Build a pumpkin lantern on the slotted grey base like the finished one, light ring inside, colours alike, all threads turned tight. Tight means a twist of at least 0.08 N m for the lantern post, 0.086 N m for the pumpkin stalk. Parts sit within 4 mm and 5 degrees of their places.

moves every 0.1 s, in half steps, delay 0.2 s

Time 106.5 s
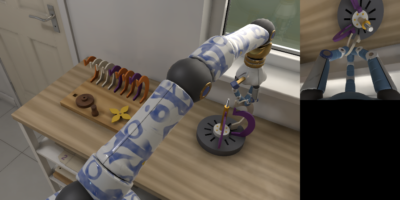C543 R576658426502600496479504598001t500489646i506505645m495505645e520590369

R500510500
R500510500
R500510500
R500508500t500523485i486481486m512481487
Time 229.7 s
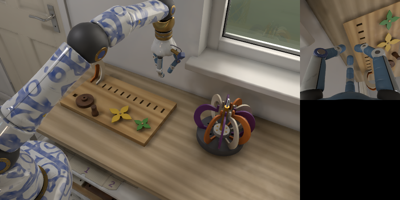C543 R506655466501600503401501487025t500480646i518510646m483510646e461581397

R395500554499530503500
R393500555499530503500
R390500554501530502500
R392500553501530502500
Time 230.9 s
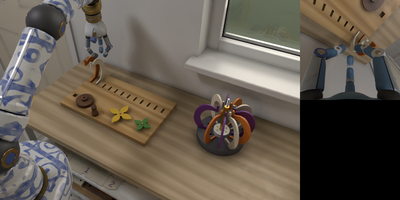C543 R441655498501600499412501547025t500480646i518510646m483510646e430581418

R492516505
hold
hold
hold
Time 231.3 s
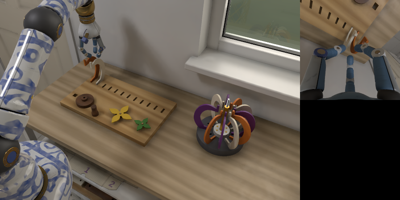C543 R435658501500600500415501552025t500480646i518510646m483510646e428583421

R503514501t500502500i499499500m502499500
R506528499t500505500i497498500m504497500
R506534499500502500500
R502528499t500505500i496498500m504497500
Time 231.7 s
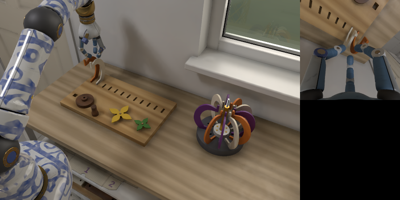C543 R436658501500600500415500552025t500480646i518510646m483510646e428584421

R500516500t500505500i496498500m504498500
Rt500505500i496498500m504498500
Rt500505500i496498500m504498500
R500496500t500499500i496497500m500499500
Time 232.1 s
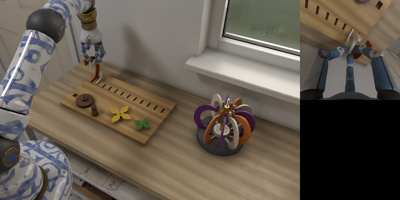C543 R436665501500600500415500553013t500486647i514508646m488507647e429585422

R500478500i496497500m499500500
R501460497500502500500i495496499
R511458488501512502500t500506498i496497498m505497498
R524470478500526500500t500514493i488492491m515491491
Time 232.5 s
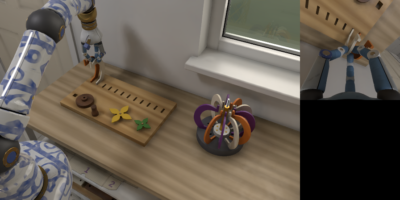C543 R436664501500600500415500553010t500486647i510506647m489507647e429585422

R542482465500546500500t500521488i480488484m523486483
R553492453500562500500t500522487i479485482m522485483
R568494439500576500500m519486485
R577496431500586500500i479486483m521486484
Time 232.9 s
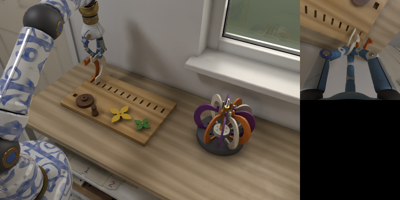C543 R441657497500600500426500567002t500489646i506505645m494506645e430579418

R579496430500590500500t500520488m521486483
R579496430500592500500
R579496430499590498500
R579496430497590499500
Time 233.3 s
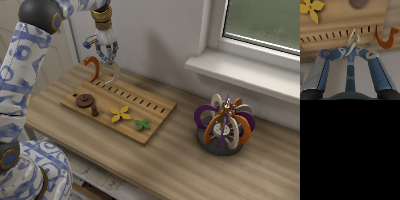C543 R456656484501600500476500597001t500489646i505505645m495506644e433571409

R579496430498590501500
R577496431498590501500
R579494430500590500500
R579496430500590500500
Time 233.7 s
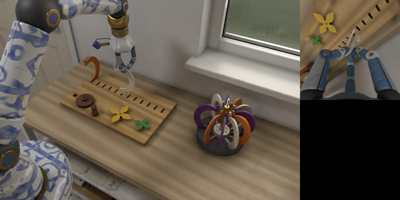C543 R472656470500600498540502591001t500489646i505505645m495506644e435566403

R579496430498590501500
R579496430498590501500
R579496430498588501500
R578496428500590500500
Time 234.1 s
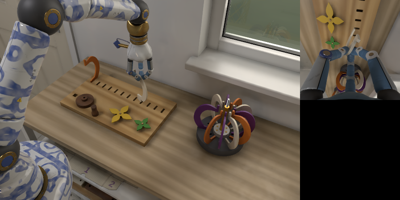C543 R489655455498600498588502548001t500489646i505505645m495506644e439565399

R577498431500590500500
R579496430500590500500
R579496430500590500500
R576496429500588500500
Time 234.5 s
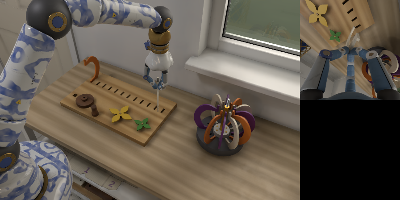C543 R505654441497600498599503485001t500489646i505505645m495505644e444566396

R576496429501590502500
R575498432501588502500
R575498439500580500500
R573498450500568500500
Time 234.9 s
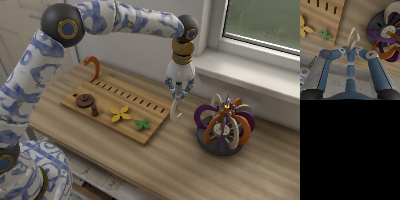C543 R521654426495600501569504428001t500489646i505505645m495505644e452570394

R572498472502546499500
R568502493502524499500
R552514503
R529526505
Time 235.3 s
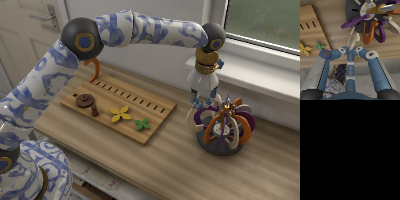C543 R535653417495600503530504405001t500489646i505505645m495505644e462578392

R510518505
R504506502499500498500
R500500500
hold
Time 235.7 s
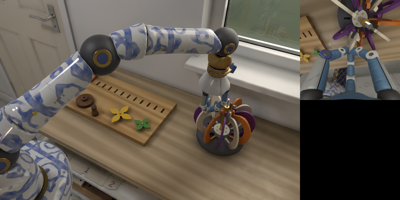C543 R544657417495600503524505403001t500489646i505505645m495505644e469587391

hold
hold
R497500499500502500500
R494502499500506500500
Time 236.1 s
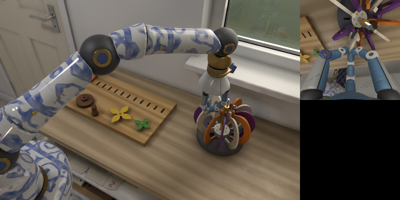C543 R544657417496600503524504403001t500489646i505505645m495505644e469587391

R492504498500508500500
R491504496500508500500
R493506497500508500500
R496508498
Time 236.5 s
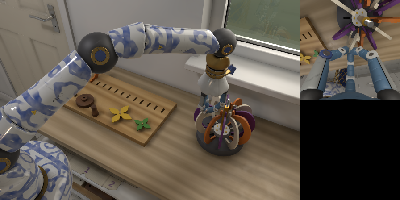C543 R543658417496600503520504402001t500489646i505505645m495505644e468586392

R500510500
R502510499
R503510501
R503510501499500503500
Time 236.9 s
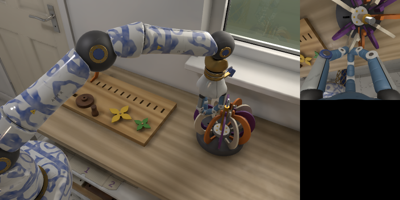C543 R542659417496600503517504402001t500489646i505505645m495505644e467585392

R504508502498500504500
R505508504498500504500
R505508504496498505500
R506508506496500505500
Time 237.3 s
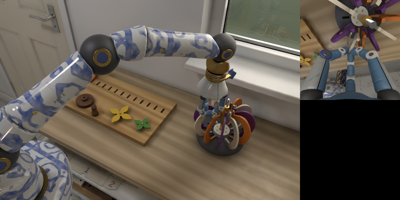C543 R543661417494600502517503402001t500489646i505505645m495505644e469588392

R505506504498500504500
R499500498502500499500
hold
hold
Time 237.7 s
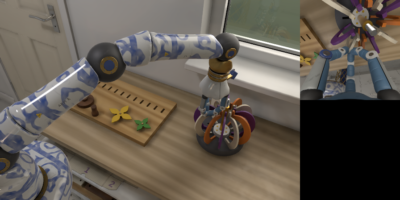C543 R544662418492600500517502402001t500489646i505505645m495505644e472593392

R500500500
hold
hold
Rt500513493i486490490m513490490
Rt500503499i496498498m503498498
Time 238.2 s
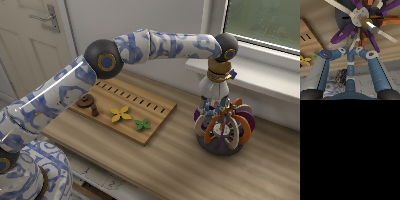C543 R543662417493600501517502402001t500489646i505505645m495505644e471591392

Rt500499500i501500500m499500500
Rt500499500i501501500m499501500
Rt500499499i502501499m499501499
Rt500498499m499501499
R500496500t500493499i507503500m493503500
R500486500t500492500i508503501m492503501
R499466498t500495501i508503502m492503502
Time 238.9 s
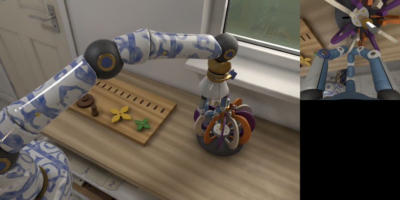C543 R543662417493600501517502402008t500485646i508507644m492507644e471591392

R494448501500496500500m495501502
R479438515500480500500i503501501m497501501
R461436532500460500500m498500501
R443456545499444498500
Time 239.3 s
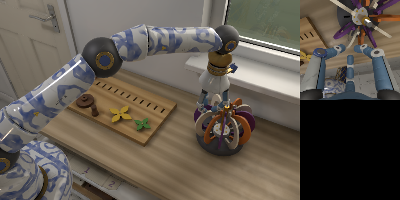C543 R543656417493600501518502402023t500479647i516510646m485510646e470589391

R432482554499434498500
R420500561499422498500
R415504567500414500500
R411506569500412500500
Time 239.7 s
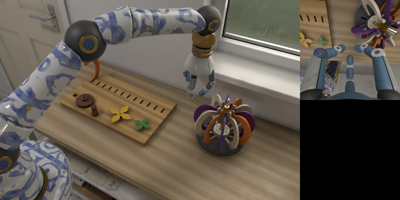C543 R531647427494600498558502419025t500479647i517510646m483510647e461580395

R408506572499410498500
R410506570499410498500
R408506572500408500500
R412508571500410500500
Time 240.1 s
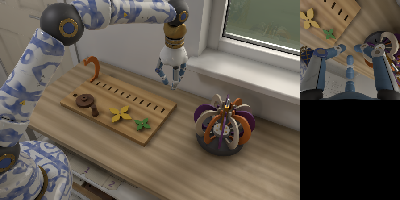C543 R514648439497600496592501462025t500479647i517510646m483510647e449571398

R411508569500410500500
R410506570500412500500
R410506570501410502500
R411506569501410502500
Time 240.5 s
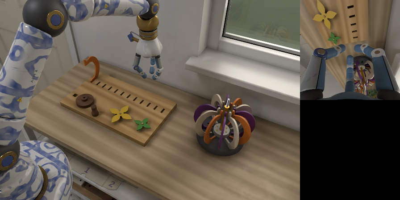C543 R493650456501600496594501535025t500479647i517510646m483510647e440567400

R410508570501408502500
R410508570501410502500
R408508572501410502500
R410506570500410500500
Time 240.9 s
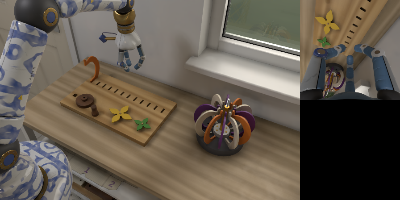C543 R477651469502600497560501580025t500479647i517510646m483510647e434566403

R410506570500410500500
R410508570501410502500
R411508569501410502500
R410506570499410503500
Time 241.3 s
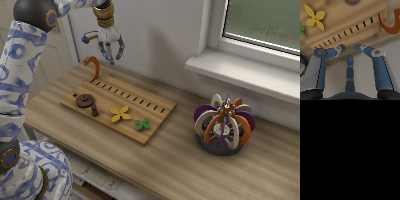C543 R457653483503600499498501600025t500479647i517510646m483510647e430570409

R413506568498412501500
R422508560500422500500
R435508550500436500500
R457514534500458500500
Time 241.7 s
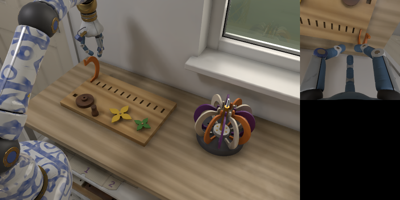C543 R437654499501600500432501574025t500479647i517510646m483510647e427578418

R477522519500476500500
R491516508501488502500
R498506501
R502500499
